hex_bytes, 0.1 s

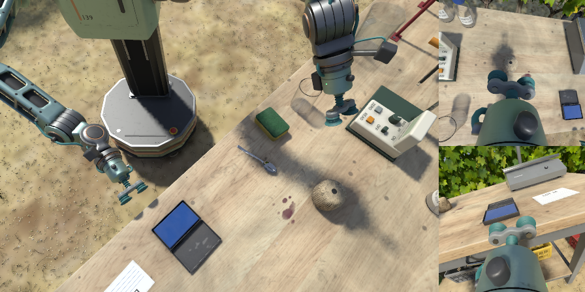R -180 654 180, 64 13 -76, -76 -1 -65, 40. L 273 427 286, 37 75 -55, -83 0 -56, 40. Camera 848, 5 89 45, 100 -6 0

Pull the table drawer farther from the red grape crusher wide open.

7928048128008008000007AE7FF84D800800800000
